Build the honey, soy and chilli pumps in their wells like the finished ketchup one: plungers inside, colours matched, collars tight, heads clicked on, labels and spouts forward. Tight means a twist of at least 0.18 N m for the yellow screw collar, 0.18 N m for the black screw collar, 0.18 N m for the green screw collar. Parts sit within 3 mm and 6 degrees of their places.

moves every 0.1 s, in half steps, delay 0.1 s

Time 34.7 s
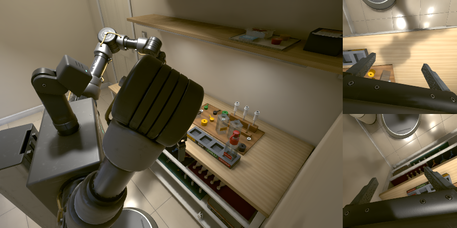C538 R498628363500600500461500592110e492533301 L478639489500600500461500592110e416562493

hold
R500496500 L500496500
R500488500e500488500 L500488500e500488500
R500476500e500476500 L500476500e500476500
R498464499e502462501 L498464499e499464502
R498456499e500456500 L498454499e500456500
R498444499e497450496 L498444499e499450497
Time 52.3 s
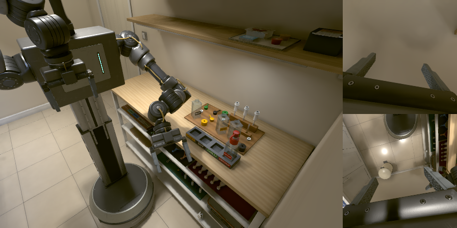C538 R419579371500600500577500564110e358483359 L499634346531557424593500538110e506624452

E662541
E655539
E638535
E615529
E585522
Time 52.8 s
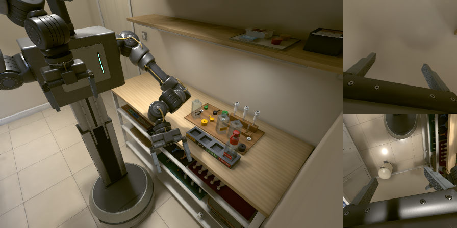C538 R419579371500600500577500564110e358483359 L499634346531557424593500538110e506624452

E551513
hold
hold
hold
hold
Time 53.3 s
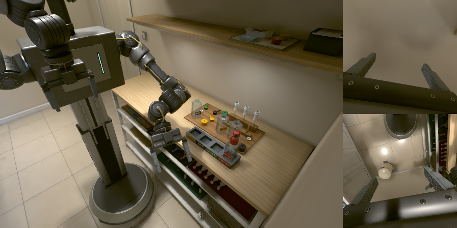C538 R419579371500600500577500564110e358483359 L499634346531557424593500538110e506624452

hold
hold
L503500510498488500460
L511502525496476500460
L523506555496468498460
L539508584498466498460
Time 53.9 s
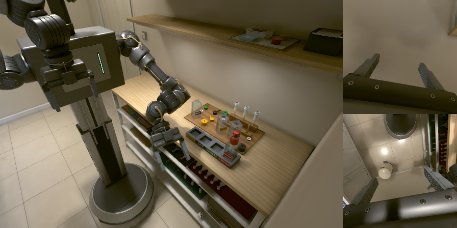C538 R419579371500600500577500564110e358483359 L500634349538556427588501547086e506625453

L555506599500468500467
L562506602504472502500
L570506600506476504500
L575508598508478504500
L579506597508480504500
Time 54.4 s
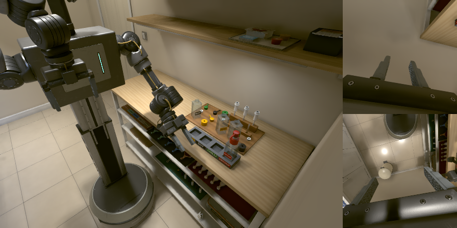C538 R419579372500600500577500564110e358483359 L514636373553558438575501566046e490643464

L581506595508482504500
L583510595510484507500e399522452
L585510591510484507500e423504440
L585510589510484507500e453492439
L587510587508484506500
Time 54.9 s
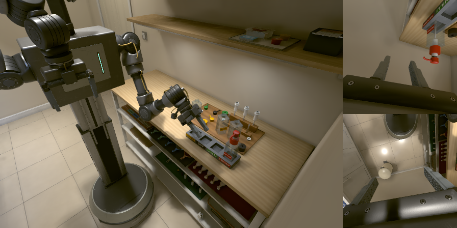C538 R419579371500600500577500564110e358483359 L534639395557565450566500575046e463652457

L587512585508484508500
L589514585508484508500
L591516583510486509500
L592516581510486507500
L592518579508484508500
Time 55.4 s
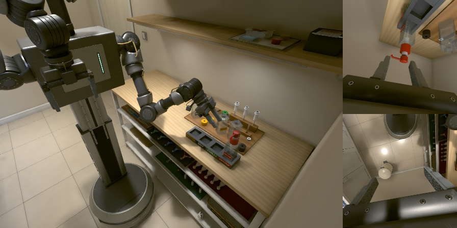C538 R419579371500600500577500564110e358484359 L555642415557572462556499583046e466648448

L590520577508484508500
L590522575508482508500
L590524573508482508500
L590528573506480508500
L588530571503478510500
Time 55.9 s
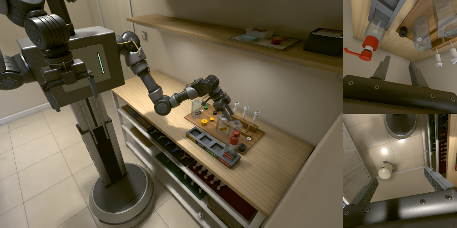C538 R419579371500600500577500564110e358484359 L580649435556579476542497591046e488644464

L575530560501474512500
L558524545499474512500
L533514524500482506500
L512504509
hold
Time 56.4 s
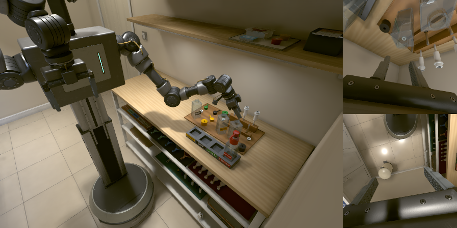C538 R419579371500600500577500564110e358484359 L592654445553583486527499596046e498639475

hold
hold
hold
L500522498498500500500
L500542498e497506526
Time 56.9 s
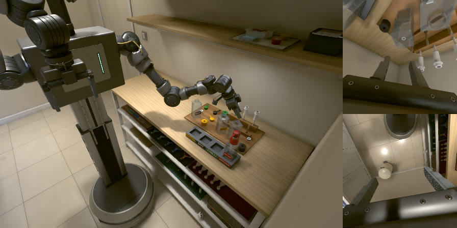C538 R419579371500600500577500564110e358484359 L592654445554583486527499596046e498640476

L500558498e494508536
L500556500e494506534
L498548500e493506526
L500532500e497504516
L500514500e500502508
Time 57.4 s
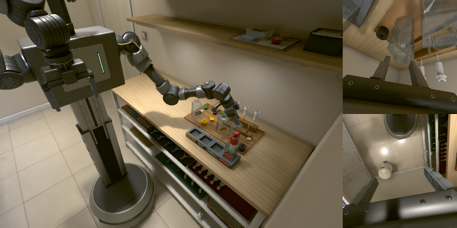C538 R419579371500600500577500564110e358483359 L592666445554583485527500596046e497641483

Le500500502
hold
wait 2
L500500500500502500478
hold
hold
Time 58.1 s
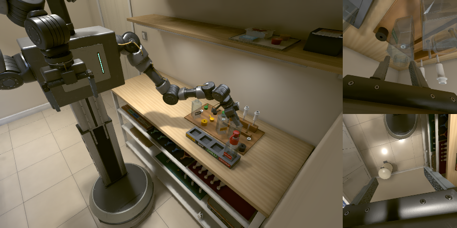C538 R419579371500600500577500564110e358483359 L592667445554583485528500596035e496642484

hold
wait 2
L500490500498498498500
L500472498496498496500
L502450492493498488500
L505432482485498477500
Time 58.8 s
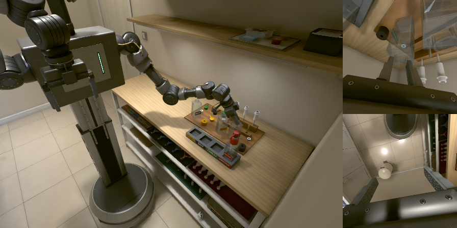C538 R419579371500600500577500564110e358483359 L592666445555582484527501596031e496642483

L506418468482498471500
L503404454480500471500
L501394442481504475500
L496396432487510481500
L490404423493514488500
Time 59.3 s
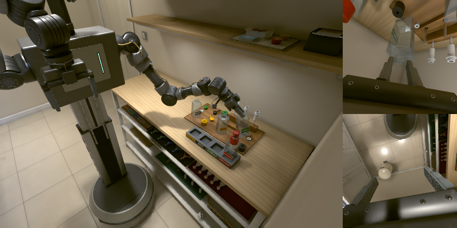C538 R419579372500600500577500564110e358483359 L593642435571565472529510595031e495642479

L483414417498520494500
L475430412502524500500
L469450412508530504500
L472472430508526506500
L484488461
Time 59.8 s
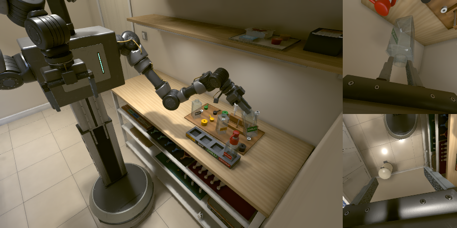C538 R419579371500600500577500564110e358483359 L589626416567563461544508589031e497636460

L495496490502504500500
hold
hold
L500500502
hold
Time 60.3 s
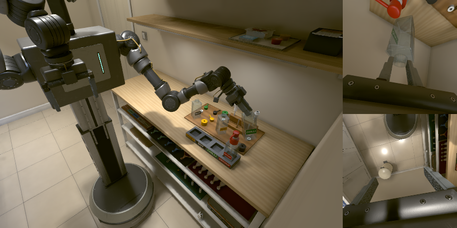C538 R419579372500600500577500564110e358483359 L587625411563565458550507586031e497633454

B496500500
B485500502
B469500504
B455500507
B447499509
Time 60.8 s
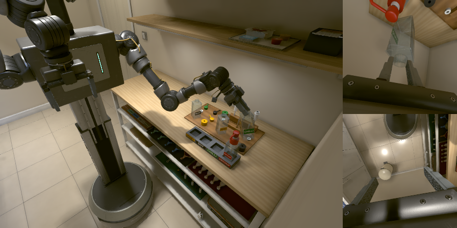C538 R417580374499600501577500564110e354483364 L584626415563566459550507587031e493634460

B444499509
B448500507
B457500504
B472500504
B488500502
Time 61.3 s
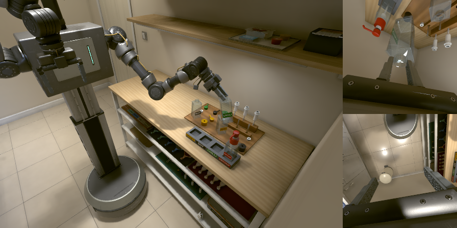C538 R398578400500600499575500566110e339483384 L565623444565565460548507588031e475634483

hold
hold
hold
hold
hold
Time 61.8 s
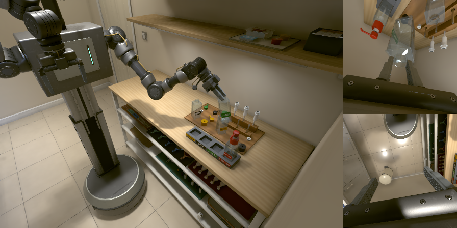C538 R399579399500600500575500566110e338483386 L565625445564566460547507588031e474634486

hold
hold
hold
hold
hold
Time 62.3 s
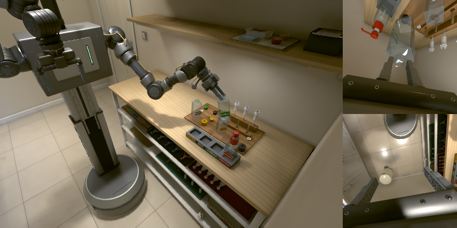C538 R398579400500600500575500566110e338483386 L565625446565565460547507588031e474634486

L489506491504514502500
L480520476509530507500
L470538453511542509500
L465550441513546511500
L460558430513548509500
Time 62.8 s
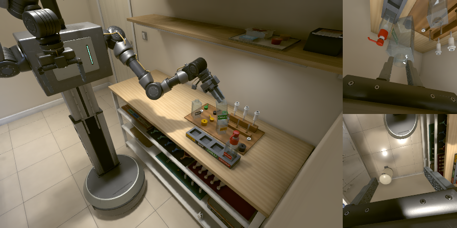C538 R398579401500600500575500566110e338483386 L562628442555569453561505579031e472630476

L458560426511550507500
L459564422510552505500
L461566418508552505500
L467566419506548505500
L478560428504544502500
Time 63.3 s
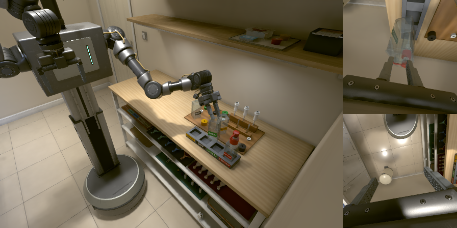C538 R398579400500600500575500566110e338483386 L551646421525577442590503543031e474624470

L500546460504534500500
L522534498502524498500
L542522530
L550516545
L550512547
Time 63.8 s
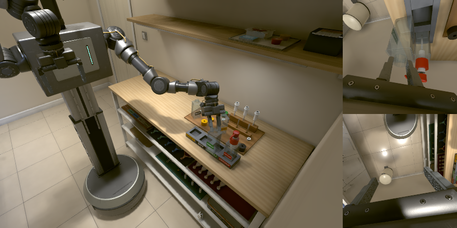C538 R398579400500600500575500566110e338483386 L553656415511579439597503522031e482620477

L543510540
L526508522
L511502509
hold
hold
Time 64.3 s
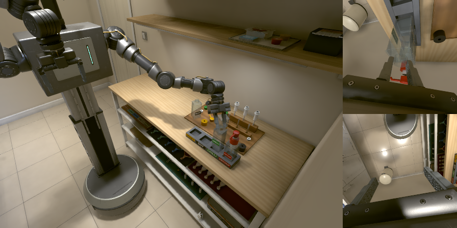C538 R398579400500600500575500566110e338483386 L561658423512579439597503522031e489616484

hold
hold
hold
L498502498502502500500
L496506496
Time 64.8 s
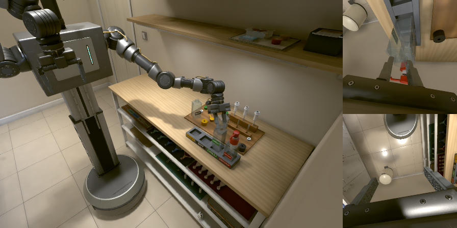C538 R398579400500600500575500566110e338483386 L561658423512579439597503523031e489616484

L498506496
L498506498
L498506498500502500500
L498508500
L500506504
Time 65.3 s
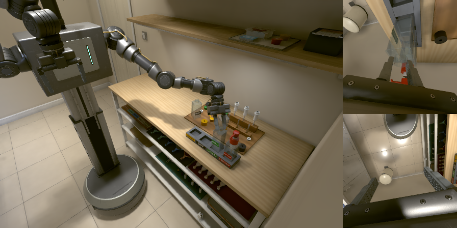C538 R398579400500600500575500566110e338483386 L561660422511579440598503521031e489616484

L501502508
L501502512
L501502510
L500504504502500500500
L498506498504500498500
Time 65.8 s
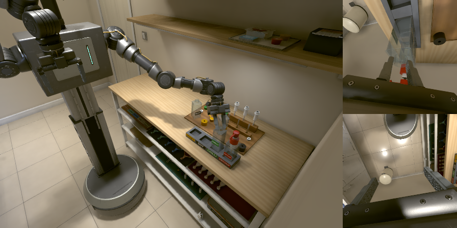C538 R398579400500600500575500566110e338483386 L561661423511579440598503521031e489616485

L499508494506500499500
L499506494
L501506494504500500500
L499504494504500500500
L499504494504500500500
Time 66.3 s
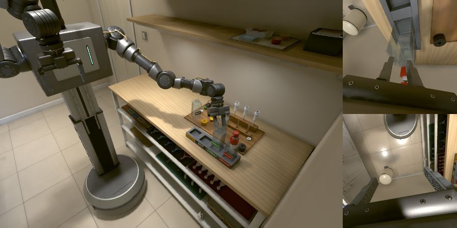C538 R398579400500600500575500566110e338483386 L561663422511581443598502521031e489616484

L499504494
L499508494502500498500
L498508496
L498510496502500500500
L500510496502500500500
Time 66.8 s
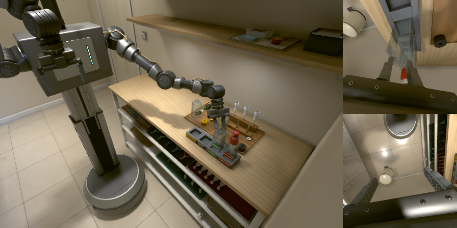C538 R398579400500600500575500566110e338483386 L561664421512582445598501521031e489616484

L500510498
L498510498
hold
L498506498502500500500
hold
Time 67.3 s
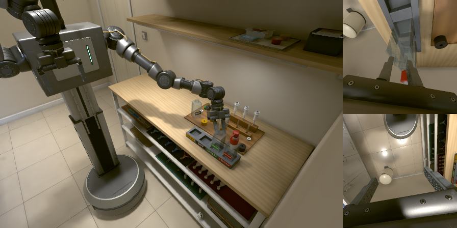C538 R398579400500600500575500566110e338483386 L561666420512583445598500521031e489615484

L500504500
hold
L500500500500500500500
hold
hold
hold
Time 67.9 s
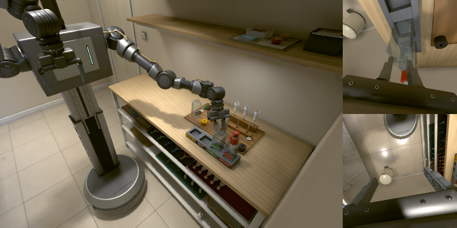C538 R398579400500600500575500566110e338483386 L561666420512583446598500521031e489615483

L500502500500500500513
hold
hold
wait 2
L500498500
L500488500
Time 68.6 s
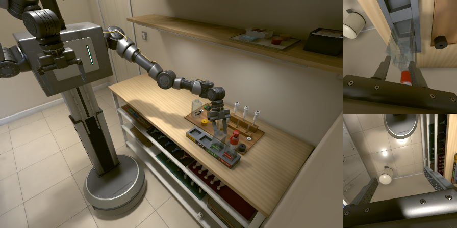C538 R398579400500600500575500566110e338483386 L561667420512583446598500521044e489615484

L500464502
L501448512502496500500
L503454534506486497500
L502476562510474495500
L498498592512464495500
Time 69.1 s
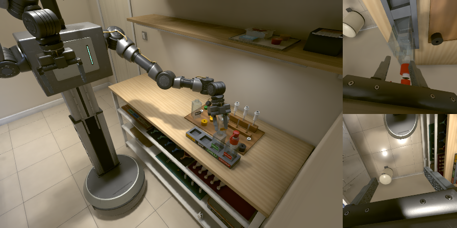C538 R398579400500600500575500566110e338483386 L562658424516585449596498527044e486619483

L494510614512454497500
L489514624508446499500
L481514625504442500500
L475508622502440500500
L471504620500440500500
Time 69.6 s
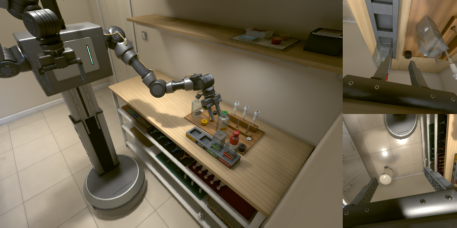C538 R398579400500600500575500566110e338483386 L560660449534587464580494560044e475633488

L467498620496440500500
L463492619494442497500
L461488619492446495500
L459484617492450495500
L458482615492454495500
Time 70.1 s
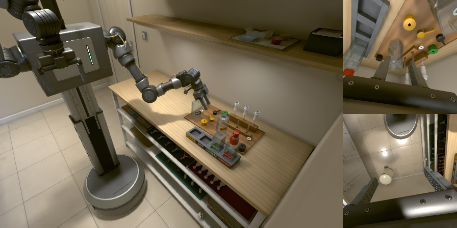C538 R398579400500600500575500566110e338483386 L552659478548586482542496590044e460646494

L460480609494458495500
L465482597494468497500
L473486574496478500500
L485494539498488500500
L495498514
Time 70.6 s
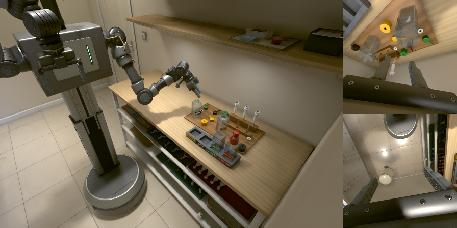C538 R398579400500600500575500566110e338483386 L542654503555583493513500599044e452650495

hold
hold
L498520496
L497540494
L496556496
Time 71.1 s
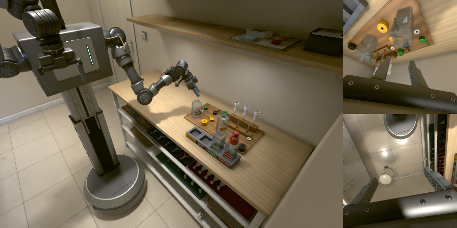C538 R398579400500600500575500566110e338483386 L542655504555583494511500599044e451651496

L498556498
L498546498
L498532500
L498516500
hold
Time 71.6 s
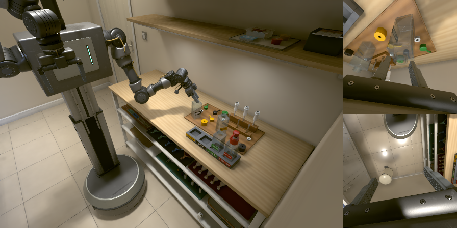C538 R398579400500600500575500566110e338483386 L541667504555583494511500599044e444655509

hold
hold
hold
L500500500500500500480
hold
hold
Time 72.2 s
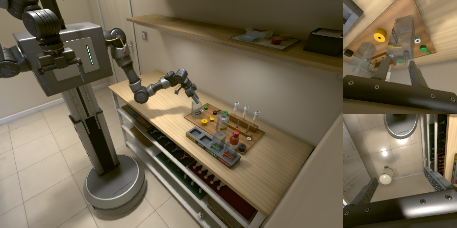C538 R398579400500600500575500566110e338483386 L541667503555583494511500599044e444655509

hold
hold
hold
L500486498502502498500
L500462496503506492500
L496438478505518486500
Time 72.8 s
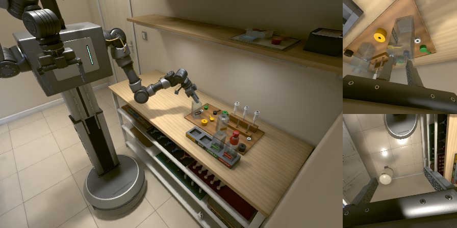C538 R398579400500600500575500566110e338483386 L541666503556583494512499599031e445655507

L491424447508532483500e504476386
L489428419508546483500
L493442401505552484500
L497458393503556490500
L505470394503556492500
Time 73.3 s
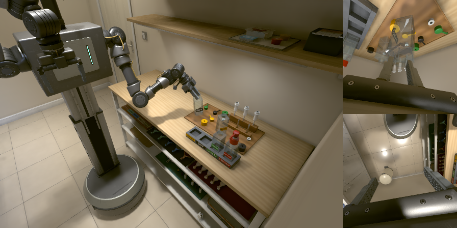C538 R398579400500600500575500566110e338483386 L540650487562576478543492590031e447644474

L511478395501556494500
L517486395500554496500
L520490393498552498500
L521498395498552500500
L521504395498550504500
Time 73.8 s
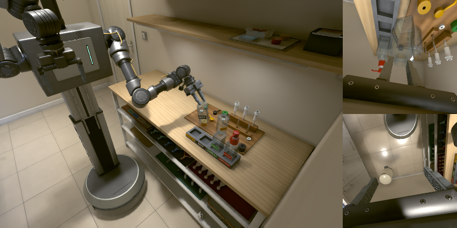C538 R398579400500600500575500566110e338483386 L543647463550574454575490565031e453631459

L521510401497548508500
L518520413501544512500
L512532431505540516500
L506544456507530517500
L502548480505518512500
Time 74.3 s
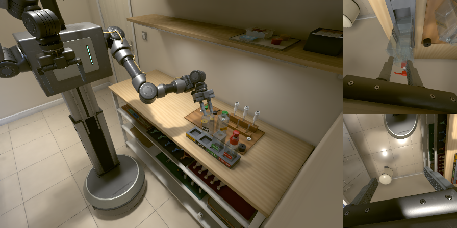C538 R398579400500600500575500566110e338483386 L547650440522576439595497530031e465624461

L498540496503508506500
L498522502
hold
hold
hold
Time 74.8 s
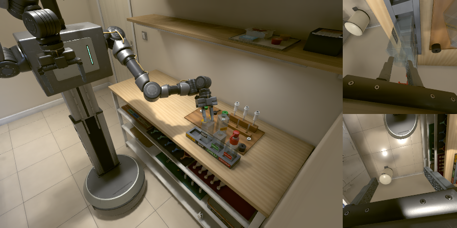C538 R398579400500600500575500566110e338483386 L547658438512579440598502522031e468625466

L500500500
L500504500500500502500
L498506500500500504500
L498508500
L500508500
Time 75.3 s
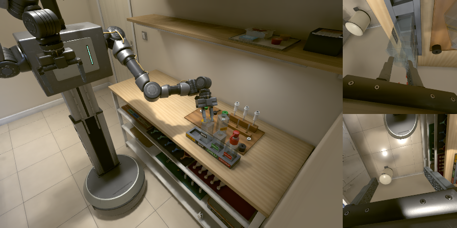C538 R398579400500600500575500566110e338483386 L547659438511579440597503522031e468626466

L500506504
L501502508
L501500510
L501502510
L500504504502500500500
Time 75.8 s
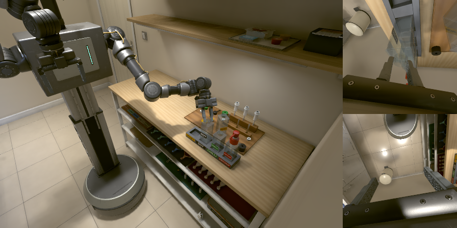C538 R398579400500600500575500566110e338483386 L547660439511579439597503522031e469626467

L498506498506502501500
L499506494
L499506494506500501500
L499506494
L499506494504500500500
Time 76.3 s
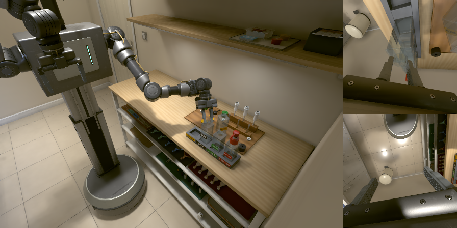C538 R398579400500600500575500566110e338483386 L547662438511581442598503522031e469627468

L499506494
L499506494504500498500
L499508494
L498508496
L498510498
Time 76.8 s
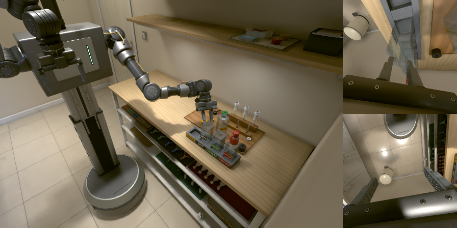C538 R398579400500600500575500566110e338483386 L547664437511583445598501522031e468629470

L498510498500500500500
L498510496502500500500
L500510496
hold
hold
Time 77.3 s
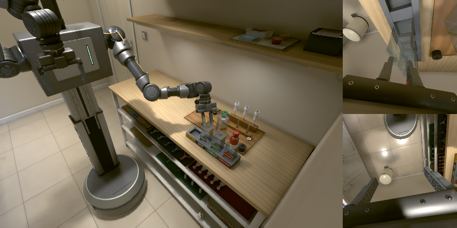C538 R398579400500600500575500566110e338483386 L547666436512583446597501522031e468630472

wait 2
L502500500
hold
L500500500
hold
L500502500500500498513
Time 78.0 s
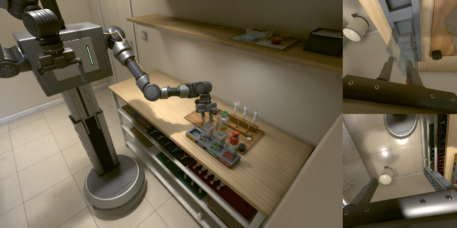C538 R398579400500600500575500566110e338483386 L547666436511583446597501522031e468630472

hold
hold
hold
L500498500
L498480500500498502500
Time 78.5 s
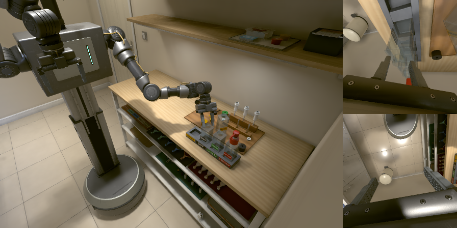C538 R398579400500600500575500566110e338483386 L547666436512583446597500522044e468630472

L498456500502496504500
L508452505504482504500
L519464512505466507500
L530482523509452507500
L541490532509444507500
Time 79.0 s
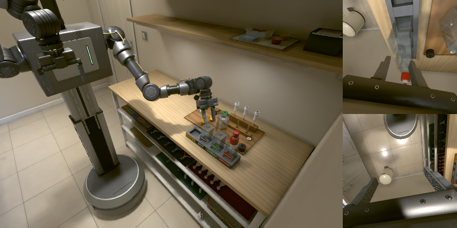C538 R398579400500600500575500566110e338483386 L550658438519586452591503542044e468630472

L547496538510442505500
L551496541508442503500
L549496540506442501500
L549494540506440501500
L549494540504442498500
